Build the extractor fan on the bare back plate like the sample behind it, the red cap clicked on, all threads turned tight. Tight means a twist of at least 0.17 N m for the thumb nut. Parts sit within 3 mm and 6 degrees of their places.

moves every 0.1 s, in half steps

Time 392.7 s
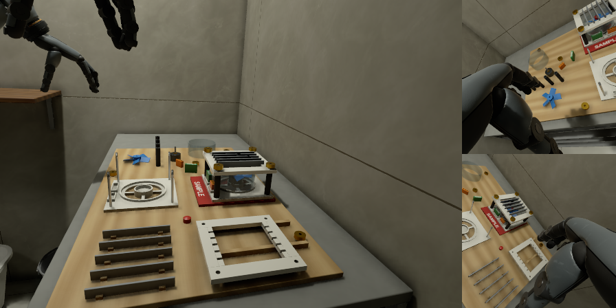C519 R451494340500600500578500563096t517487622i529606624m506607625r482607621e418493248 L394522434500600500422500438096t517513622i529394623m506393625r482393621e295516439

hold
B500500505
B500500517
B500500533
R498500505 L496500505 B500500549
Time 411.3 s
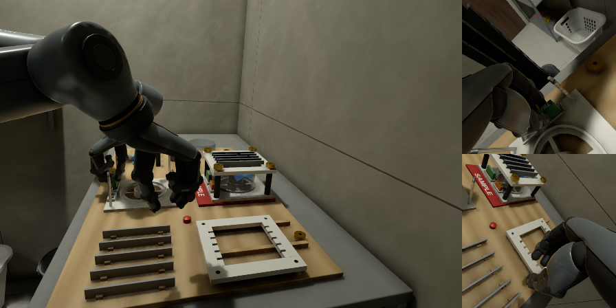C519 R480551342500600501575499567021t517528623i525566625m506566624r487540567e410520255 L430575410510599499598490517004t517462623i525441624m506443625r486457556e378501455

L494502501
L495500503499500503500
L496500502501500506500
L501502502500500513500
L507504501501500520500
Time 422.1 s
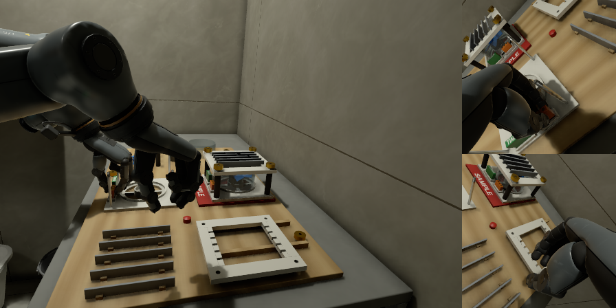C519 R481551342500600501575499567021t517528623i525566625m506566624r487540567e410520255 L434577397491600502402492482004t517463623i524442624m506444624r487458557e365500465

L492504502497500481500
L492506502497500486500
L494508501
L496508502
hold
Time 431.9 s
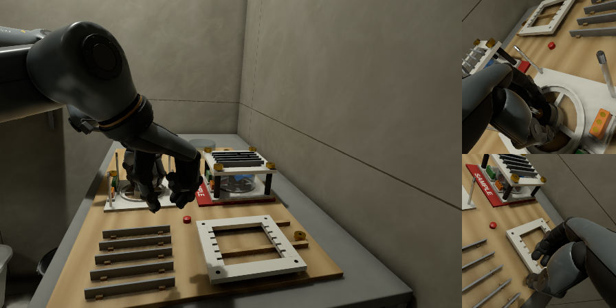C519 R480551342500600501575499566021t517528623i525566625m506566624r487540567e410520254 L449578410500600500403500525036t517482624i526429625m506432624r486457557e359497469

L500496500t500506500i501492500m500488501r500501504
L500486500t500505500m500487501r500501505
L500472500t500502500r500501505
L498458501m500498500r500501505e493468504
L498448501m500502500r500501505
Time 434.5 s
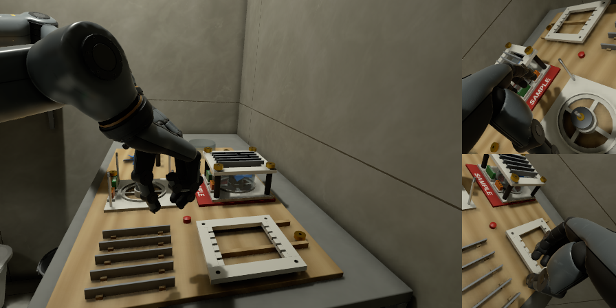C519 R481551342500600501575499566021t517528623i525566625m506566624r487540567e409519254 L453558422500600500401500515096t517526616i530381616m506380617r481381614e353485471

L533486604500474500500t500503499i500503502m500502502r500503502e489486501
L533494604500474500500t500501499i500503502m500504503
L533498604500474500500m500503503
L533500604502474499500t500498501m500503502
L533504604502474499500t500498501i500501501
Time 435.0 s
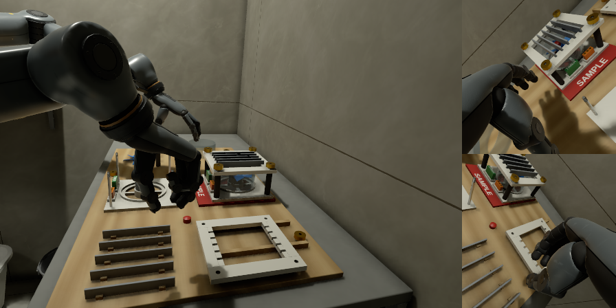C519 R481551342500600501575499566021t517528623i525566625m506566624r487540567e410520254 L462556451500600499401500489096t517525616i530385618m506383619r481384616e353484471

L533506604500474500500
L533508604500474500500t500499500e527510491
L533510604502474499500t500498501i500503501m500501500e534510487
L533510604502474499500t500489505i500507503m500504501
L532514603502474499500t500499500i500501500m500501500
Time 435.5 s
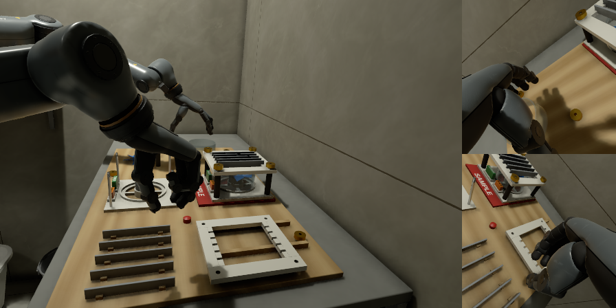C519 R481551342500600501575499566021t517528623i525566625m506566624r487540567e409519254 L471558480500600499406499465096t517521618i530388619m506386620r481384616e360488468

L532518603502476499500t500494502i500503501m500502500
L531520592502478499500t499490503i500505502m500503501
L525520575502482499500t500485504i500507503m500504501
L513520543t500506497i501495498m500497499
L506516515m500495499
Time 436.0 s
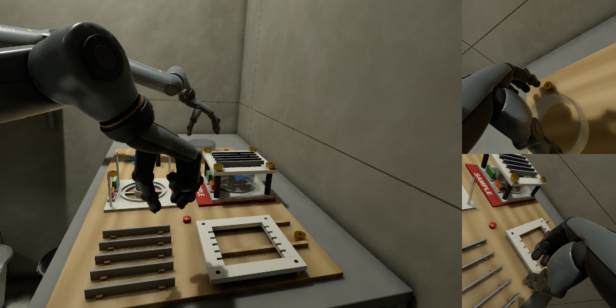C519 R481551342500600501575499566021t517528623i525566625m506566624r487540567e409519254 L478564502500600499414499449096t517509622i529393622m506389621r481384616e373497460

L502508504
L500502500t500505498
hold
hold
L501520497501498502500
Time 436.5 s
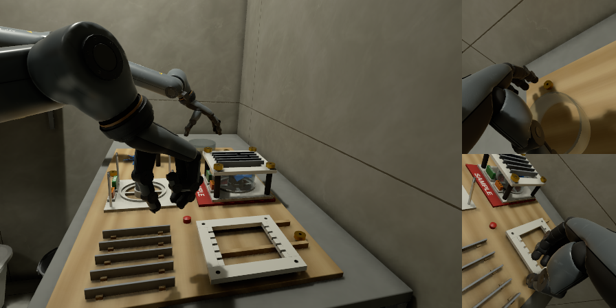C519 R481551342500600501575499566021t517528623i525566625m506566624r487540567e410519254 L478565503500600500414500449096t517521617i530386619m506384620r481384616e374498459

L501540497499498503500
L502548499
L500544500t500497502i500502502m500503502r500503502
L499528498t500491505i499508505m500509505r501509505
L498510501t500488506i499512506m500513504r501513505
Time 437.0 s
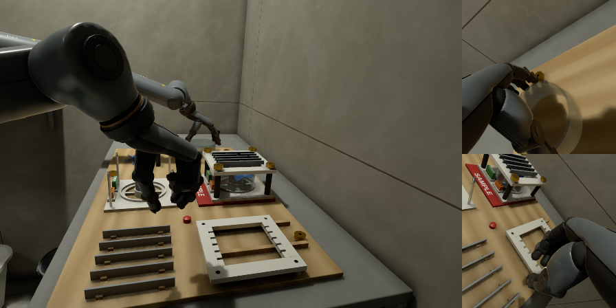C519 R481551342500600501575499566021t517528623i525566625m506566624r487540567e410519254 L478575502499600499414498449096t517519619i530387620m506387622r481387618e377505455

Lt500498500i500502500m500500499r501506503
Lt500491502i500505501m500500499r500504501
Lt500486503i500507502m500501500
Lt500492502i500504501m500502501
Lt501494502
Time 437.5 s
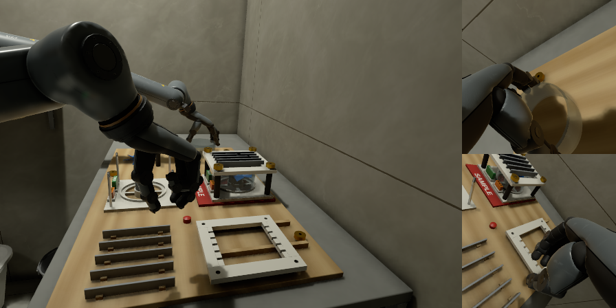C519 R480551342500600501575499566021t517528623i525566625m506566624r487540567e410519254 L478575502500600499414499449096t516515620i529391622m506392623r482396621e377505455

Lt501494502
Lt501493502i500504501
L500504500t500491502i500505501m500501500
hold
Lt500490503i500506502m500502501
Lt500489503i500507502m500503501
hold
Lt501485503i500507502
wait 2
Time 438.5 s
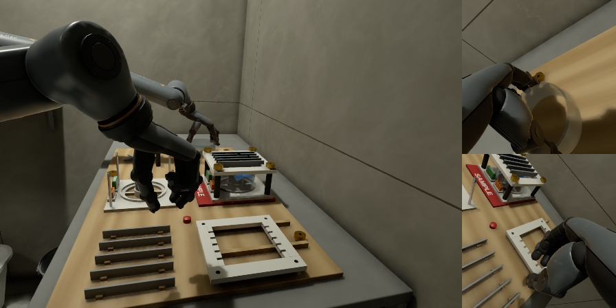C519 R480551342500600501575499567021t517528623i525566625m506566624r487540567e410519255 L478575502500600499414499449096t517513621i529391622m506391623r482396621e377505455

hold
hold
Lt500489502m500504500
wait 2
L499482498
L498458492500502500500t500488502m500505501e482458523
L493434472500508500500i500510503m500506502r500503501e464438534
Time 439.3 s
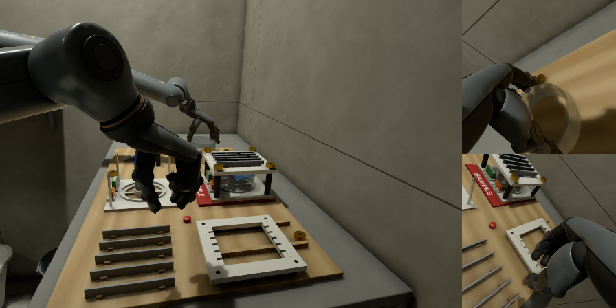C519 R481551342500600501575499566021t517528623i525566625m506566624r487540567e410519254 L478572502499600499414499449096t517512622i529390622m506390623r482395621e375501458

L482424447500512500500
L474430428500514500500
L472444415500516500500t500490502i500509502r500502500
L472456411500516500500
L472462406498514501500t500491502i500508502r500501500
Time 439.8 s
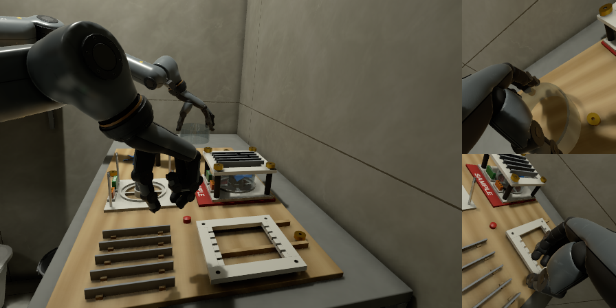C519 R481551342500600501575499567021t517528623i525566625m506566624r487540567e409519255 L472555482499600500408500461096t517512622i529391622m506390623r482396621e361486468

L470468403498514501500i500507502r500502500
L470474401500516500500t500491502i500508502e471474508
L468478402500516500500i500507502r500501500e478474505
L469480399498516501500i500507502m500504500
L470486401498516501500
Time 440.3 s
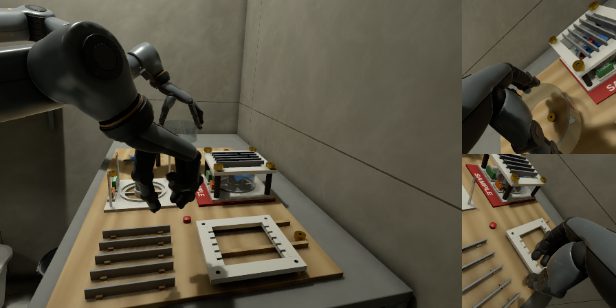C519 R481551342500600501575499567021t517528623i525566625m506566624r487540567e410519255 L463548455500600500403500475096t517514621i529392623m506391624r482397621e353480470

L470490401498514501500
L469492399500514500500
L469494399500516500500t500489502i500507502m500505501
L469500399498516501500t500488502i500507502e511494495
L470504401498516501500i500507502e516494492
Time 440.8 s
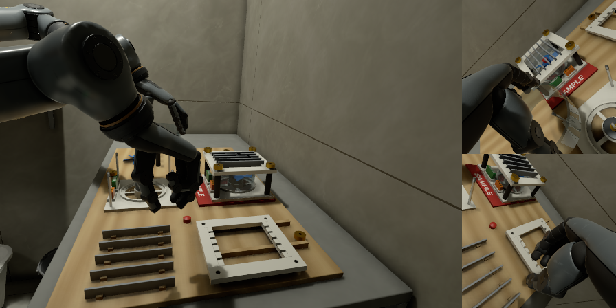C519 R481551342500600501575499566021t517528623i525566625m506566624r487540567e410519255 L455546427500600500401500489096t517513622i529392622m506391623r482396621e353479470

L470512403500514500500t500489502i500508502
L471528412500514500500t500490502i500507502
L482558442
L493586477
L497588495
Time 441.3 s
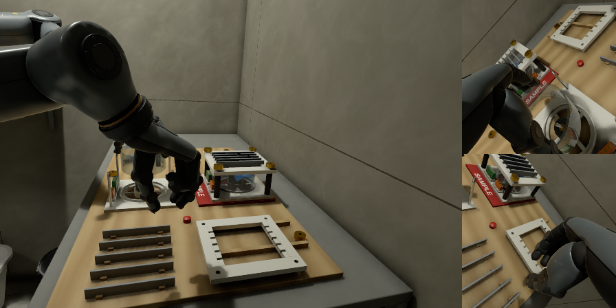C519 R480551342500600501575499566021t517528623i525566625m506566624r487540567e410520254 L449556409500600500400500498096t517513622i529391622m506391623r482396621e359485468

L500572500e513532498
L501544502
L500520500
hold
Lt500491502i500508502r500502501
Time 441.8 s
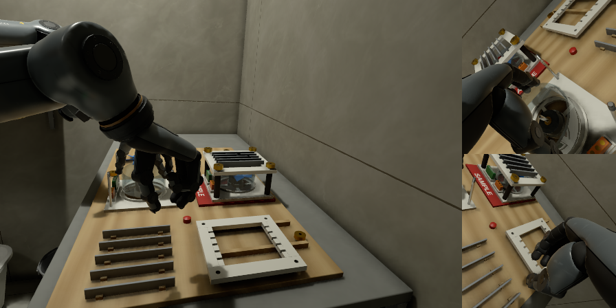C519 R481551342500600501575499567021t517528623i525566625m506566624r487540567e410520255 L449569408500600500400500498096t517513622i529391622m506391623r482396621e362491467

hold
Li500507502
L499500498
L499502498497500499500
L497506499495500498500
L498506501495500498500i501506502
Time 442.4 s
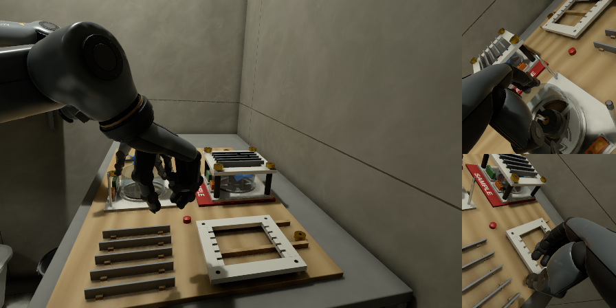C519 R481551342500600501575499566021t517528623i525566625m506566624r487540567e410520255 L449570408500600497400500498096t517513621i529392623m506391623r482397622e361491468

L500506500496500500500
L500508500
L499510498t500491502i501506502
L499510498i501506502
L500508500i501506502
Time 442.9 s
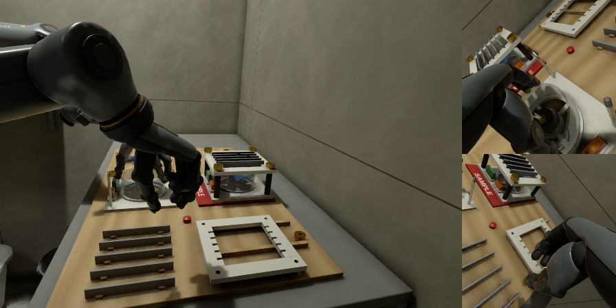C519 R481551342500600501575499566021t517528623i525566625m506566624r487540567e410520255 L449572408500600496400500498096t517514621i529392623m506391623r482397622e361493468

Li501506502
L500500500i501506502r500502500
Li501506502
Li501506502
Li501506502r499501501
Li501506502r499501501
L500500500i501506502
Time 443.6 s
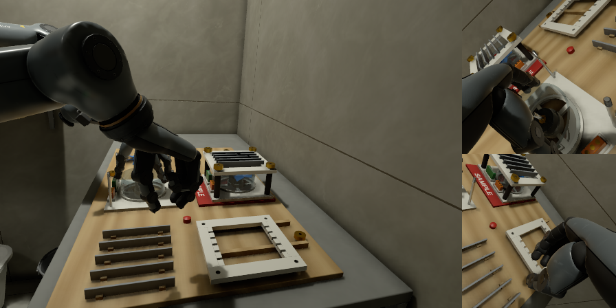C519 R481551342500600501575499567021t517528623i525566625m506566624r487540567e410520255 L449572408500600496400500498096t517514621i529392623m506391623r482397622e361493468

Lt500495501i501503501m500503500r500501500
L500504500t500499500i500500501m500501500r500500499
Lt500501500i500499500m500499500r500499500
Lt500502500i500498499m500498499r500498500
Lt500502500i500497499m500498499r500497500
L500498500t500502499i500497498m500497498r500497499
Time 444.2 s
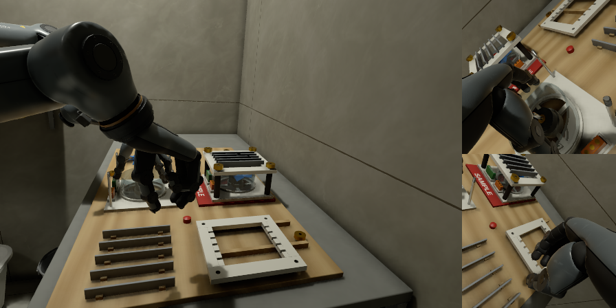C519 R481551342500600501575499566021t517528623i525566625m506566624r487540567e410520255 L449573408500600496400500498096t517517620i530389621m506389622r482394621e361493468

Lt500506497i501493496m500492495r499492496
Lt500507496i501495496m500492495r499492496
L500496500t500504497i501494495m500495497r499493496
L500490500t500501499i500497497m500499500
L500478500t500499500i500500499m500503502
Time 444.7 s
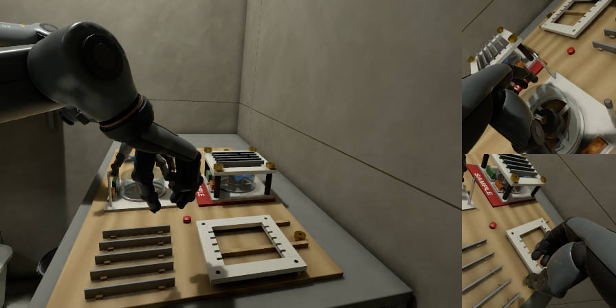C519 R481551342500600501575499566021t517528623i525566625m506566624r487540567e410520255 L449571408500600496400500498096t517522617i530385618m506381618r481385616e361493468

L498468501m500504502
L498458501i500501501
L500450500
L500456500
L499476498
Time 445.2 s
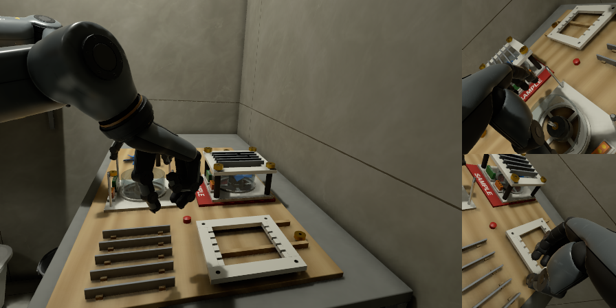C519 R481551342500600501575499566021t517528623i525566625m506566624r487540567e410520255 L449560408500600496400500498096t517521617i530386619m506385620r481385616e358487469

hold
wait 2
Lt500499500i500501500
Lt500498501i500502501m500501501r501507502
Lt500495503i499505503m500503503r503531502
Lt500492505i499506504m500506504r506568479
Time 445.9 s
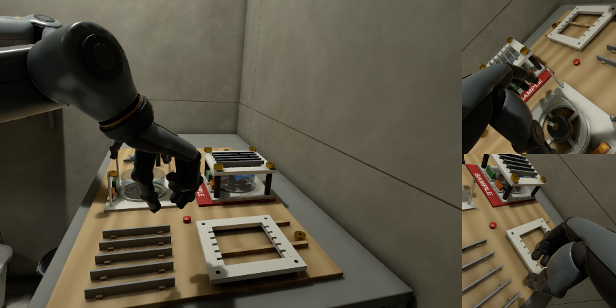C519 R481551342500600501575499567021t517528623i525566625m506566624r487540567e410520255 L449560408500600496400500498096t517520618i530387620m506386621r482395619e358487469

Lt500492504i499506504m500507504r505566454
Lt500496502r503539452
Lr500511469
hold
Lr500501496
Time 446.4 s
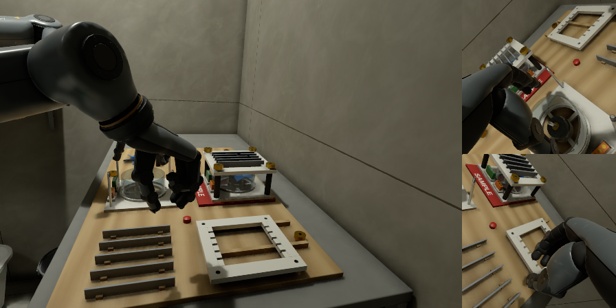C519 R481551342500600501575499566021t517528623i525566625m506566624r487540567e410520255 L449560408500600496400500498096t517514622i529395624m506393625r487460569e358487469

L498496505t500495502i499505501m500505500
L495486512t500489502i499511501m500511500
L490480525t500489502i499510500m500512500r500500499
L482482543500496500500t500490501i499508499m500512500e462480513
L475488557500490500500t500489500i499507499m500512500e454482515
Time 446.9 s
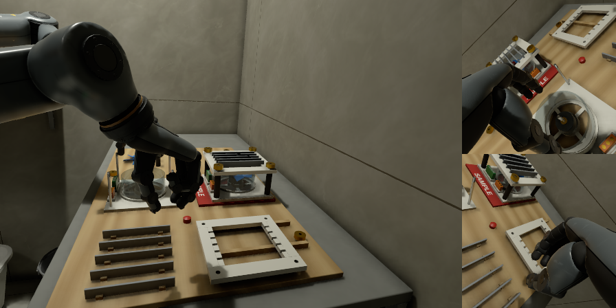C519 R481551342500600501575499566021t517528623i525566625m506566624r487540567e410520254 L447557412500600496400500498081t517503624i528407625m506404625r487460567e353484471

L473496566500488500500t500490500i499511500m500512500e449486515
L473502570503488501500t500490500i499512500m500512500
L471504571503488501500t500489500i499511500m500512500
L471506571501488502500t500490500i499511500m500512500
L473508570501490502500t500491500i500505500m500505500
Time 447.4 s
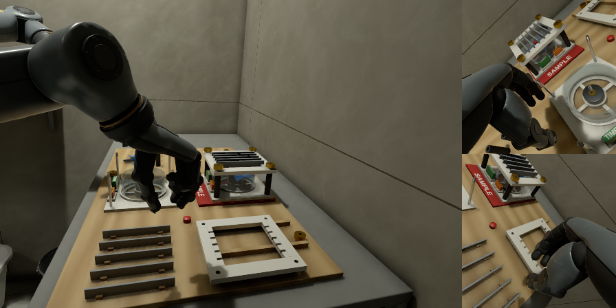C519 R481551342500600501575499567021t517528623i525566625m506566624r487540567e410520255 L439557433501600497401500485046t517486624i526423625m506424625r487460567e338481474

L473510570503490501500t500491500i499506500m500505500
L473512570503488501500t500499499i500502499
L472512568503488501500t500500499i500502500m500502500
L472514568500488500500t500500499
L472516568500488500500t500493499i500503500m500503499r500500499
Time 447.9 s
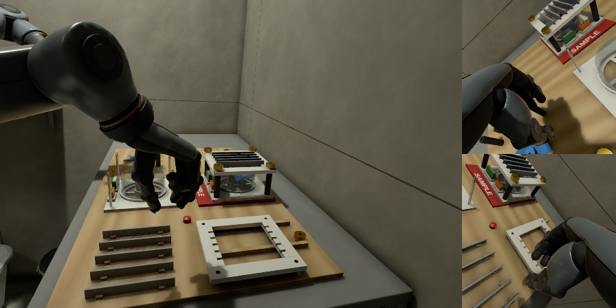C519 R481551342500600501575499567021t517528623i525566625m506566624r487540567e410520255 L431560452500600498403500475036t517481623i526428625m506429625r487460567e326481475

L473520570503488501500t500499501i500501500m500501500r500499500
L474522567503488501500t500500501i500501500m500501500r500499500
L476524562501490502500t500495499i500503499m500503499r500500499
L478528554501492502500t500498500i500499500m500499500r500501500
L485530537500494500500i500499500m500499500
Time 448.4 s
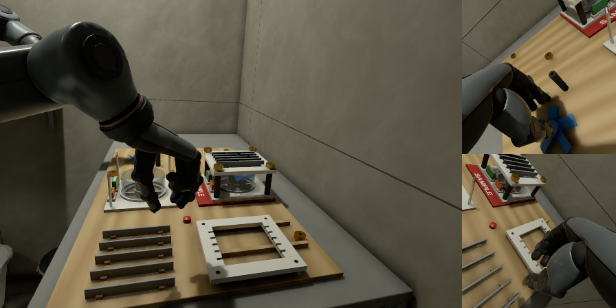C519 R481551342500600501575499567021t517528623i525566625m506566624r487540567e410520255 L424566469499600499406499465028t517475623i526431624m506432624r487460566e319481475

L492526520r500500501
L496518506
L501508502
hold
hold
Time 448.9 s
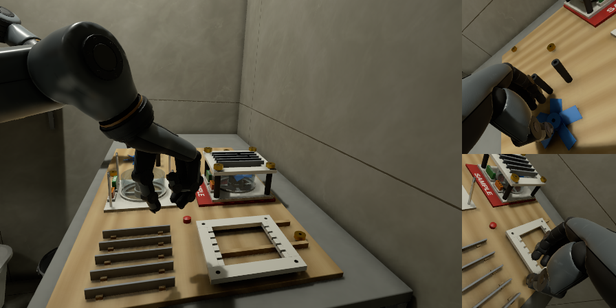C519 R481551342500600501575499566021t517528623i525566625m506566624r487540567e410520255 L423571472500600499407499464031t517477624i526429624m506430624r487460567e320482475

L499520498
L499540498
L501548497e524514503
L502542499502500499500t500497500i500502500m500502500
L500526500t500494500i500504500m500504500
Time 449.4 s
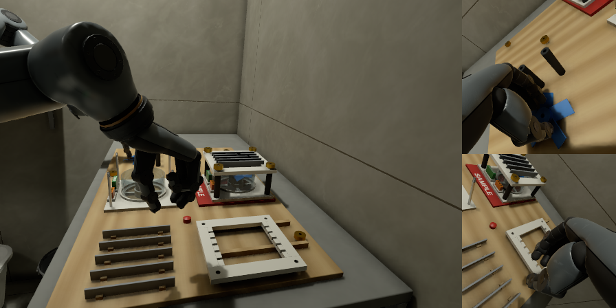C519 R481551342500600501575499566021t517528623i525566625m506566624r487540567e410520255 L423580472500600500407500464030t517476624i526430624m506430624r487460567e324485476

L497512499i500504500m500505500
Lt500495500i500504500m500505500
Lt500501500i500504500m500505500
Li500504500m500505500
Li500504501m500506500
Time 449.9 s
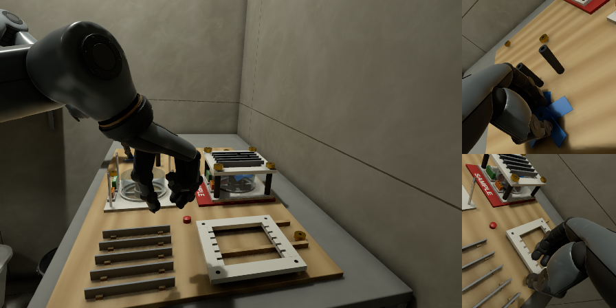C519 R480551342500600501575499566021t517528623i525566625m506566624r487540567e410520255 L423580471500600500407500464023t517475624i525436624m506435625r487460567e324485476

L498506501i500504500
Li500505500m500506500
Li500501499m500507499
Lm500507499
Lm500508499
Lt500494499i500502500m500503498
L496504500t501490498i500504499m500505497r500500498
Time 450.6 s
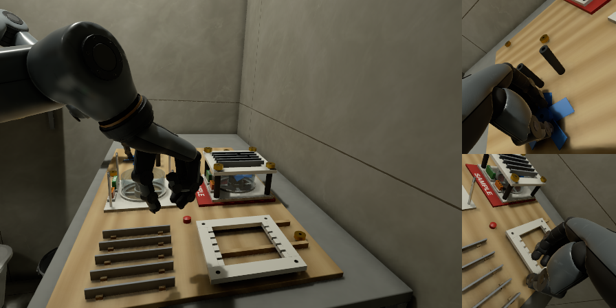C519 R481551342500600501575499566021t517528623i525566625m506566624r487540567e410520254 L424580472500600501407501464021t517476624i525439624m506439626r487460567e324485476

L497494499t501486497i500506499m500507496r500500497
L500482500
L503482501t500489498i500505499m500507497r500500497
Lt500491498i500504499m500506498r500500497
L500498500t501491498
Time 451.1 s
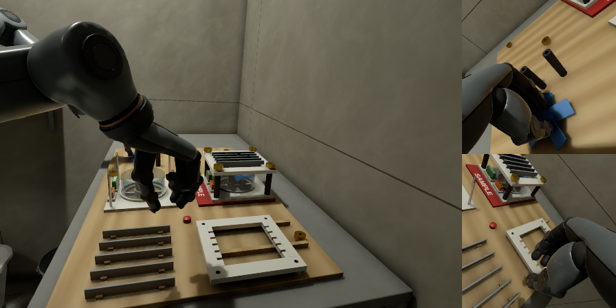C519 R481551342500600501575499567021t517528623i525566625m506566624r487540567e410520255 L423578472500600500407500464020t516475624i525439625m506439626r487460562e323484476

Lr500500497
L500496500
L501478497
L503458492r500499498
L511440474500506500500
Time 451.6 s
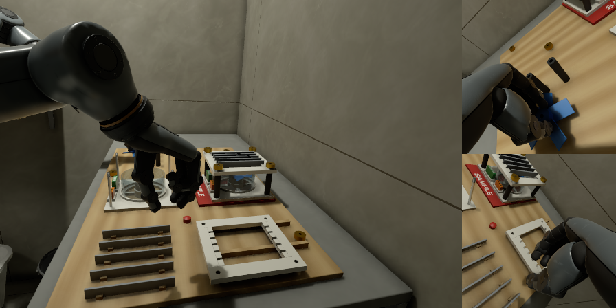C519 R481551342500600501575499567021t517528623i525566625m506566624r487540567e410520255 L424572470500600500406500465020t517475624i525439625m506439626r487459559e322482475

L520432452500512500500
L526440433500514500500r500499498
L531454421500514500500
L535466415500514500500
L538474411500514500500
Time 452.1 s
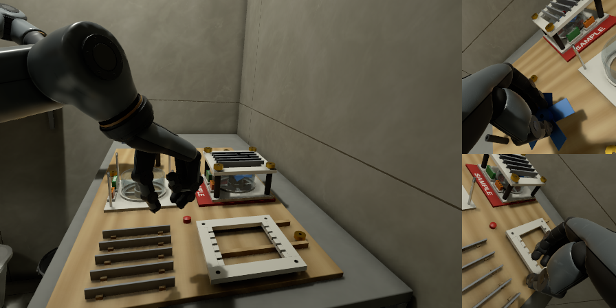C519 R481551342500600501575499566021t517528623i525566625m506566624r487540567e410520255 L433558450500600500403500477020t517475624i525439625m506439626r487458557e326480475

L539480408500514500500e559500497
L537488409500514500500e564502494
L537494409499514498500e567506490
L537500409499514498500
L539506408500516500500
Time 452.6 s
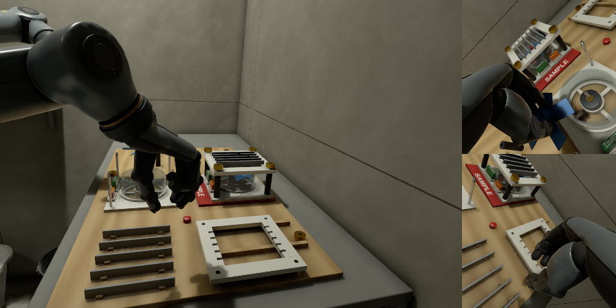C519 R481551342500600501575499566021t517528623i525566625m506566624r487540567e410520255 L443556425501600500400501491020t517475624i525439625m506439626r487458557e344482473

L537514414500514500500
L532522425499512498500
L522528442499510498500
L511526469t501489498m500506497r500499500e529512487
L503518489t501490498
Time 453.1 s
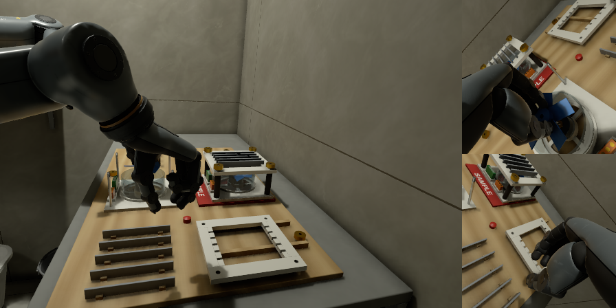C519 R481551342500600501575499566021t517528623i525566625m506566624r487540567e410520255 L450563410501600500400501499020t517475624i525439625m506439625r486457557e359487468

L499508498
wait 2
L500500500
hold
L500504500
L500506500
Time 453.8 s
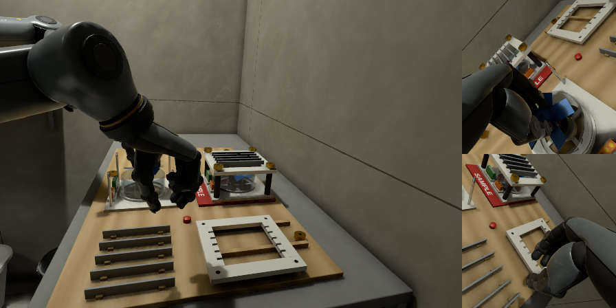C519 R481551342500600501575499567021t517528623i525566625m506566624r487540567e410520255 L450563410501600500400501499020t517475624i525439625m506439625r486457557e360488468

L500508500
L500508500
L500508500
L500508500
L500508500
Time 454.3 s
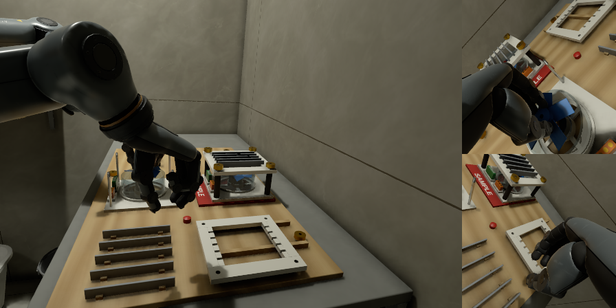C519 R481551342500600501575499567021t517528623i525566625m506566624r487540567e410520255 L450565410501600500400501499020t517475624i525439625m506439625r486457557e360489468

L500500500t501488498i500505499
Lt501488497i500505498
hold
Lm500506498
hold
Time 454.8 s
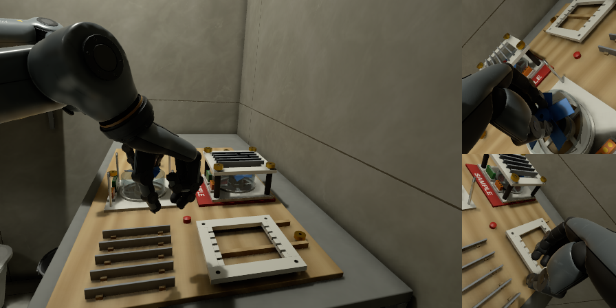C519 R481551342500600501575499566021t517528623i525566625m506566624r487540567e410520255 L450565410501600500400501499019t517475624i525440624m506439625r486457557e360489468

hold
Lt500491498i500504499m500506498
hold
L497498499
L497500499
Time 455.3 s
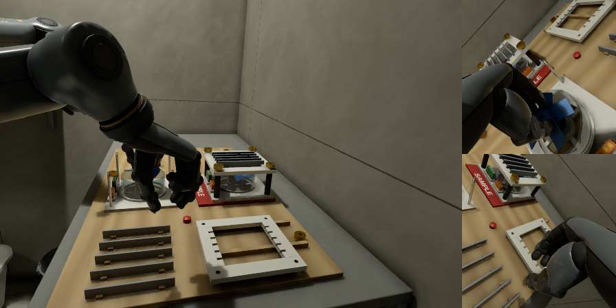C519 R481551342500600501575499566021t517528623i525566625m506566624r487540567e410520255 L449565410501600500400501499020t516475624i525439624m506439626r486457557e360489468

L500504500
L500508500
L500508500
L500512500t501489498
L500514500t501488498i500505499
